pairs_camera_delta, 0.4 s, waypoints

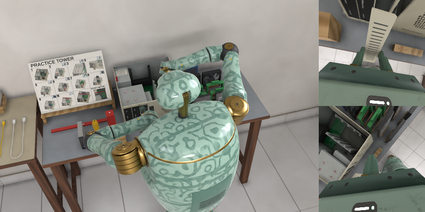R 88 -85 1739, 22 42 88, 89 29 -36, 0. L -58 128 1816, -7 29 95, 97 -20 13, 40. Base. Camera 2238, -6 -71 -70

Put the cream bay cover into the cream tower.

R: position x=+0 y=+0 z=+0 | L: position x=-1 y=-5 z=+0 rotation rx=+18.0 ry=-3.7 rz=+2.3 grip=-10
